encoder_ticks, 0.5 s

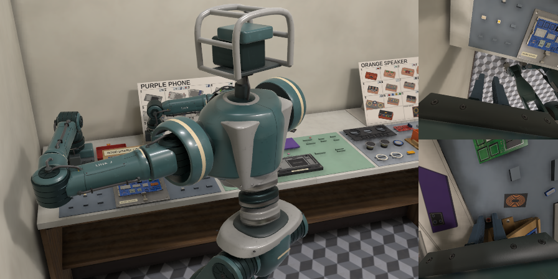R joints 70 19 -83 70 -108 84 -5, 538 -94 14, 0 -1 -100, -83 56 -1, 18. L joints 80 72 -77 114 89 -95 12, 398 332 156, -1 0 -100, -50 -87 0, 18. Torso joints 386. Base. Camera -716 888 953, 61 -63 -48, -71 -70 1
2849,2262,1102,2840,820,3005,1991,18,2960,2865,1168,3347,3060,971,2188,18,386,0,0,2048

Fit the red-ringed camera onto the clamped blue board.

2849,2263,1102,2842,820,3005,1992,0,2960,2864,1168,3347,3059,971,2188,18,386,0,0,2048
